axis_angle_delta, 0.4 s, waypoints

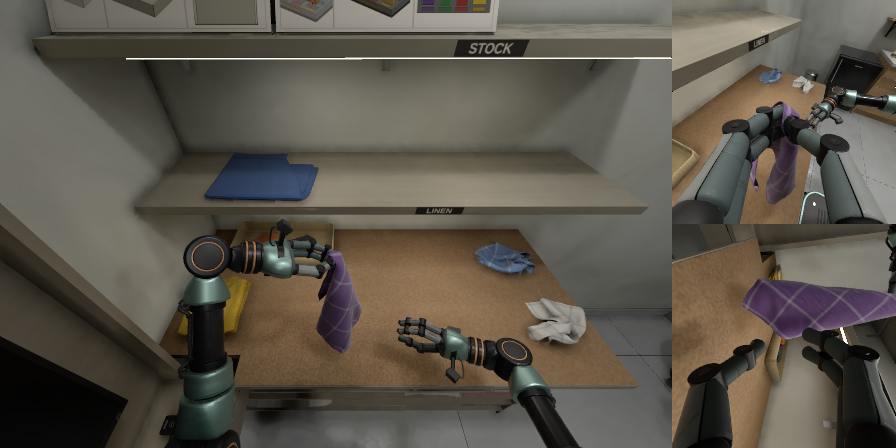R 433 -177 966, 34 93 -18, 6 17 98, 40, tips 0 -29 145, 12 28 146, -12 28 146. L 484 11 1201, 28 -88 -38, -94 -34 9, 0, tips 0 4 146, 12 -3 147, -12 -2 146. Base. Head 0 42. Camera 136 -1 1619, 74 0 -67, 0 -100 0

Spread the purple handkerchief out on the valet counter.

right position: 0.0 0.0 0.0; gripper: 4.1; thumb: 0.0 0.0 0.0; index: 0.0 0.1 0.0; middle: 0.0 0.0 0.0
left position: -0.1 0.1 -0.1; rotation: -0.33 0.89 0.31 16.2; thumb: 0.0 -2.6 -1.6; index: 0.0 2.2 -1.2; middle: 0.0 2.0 -1.1
base: 0.0 0.0 0.0
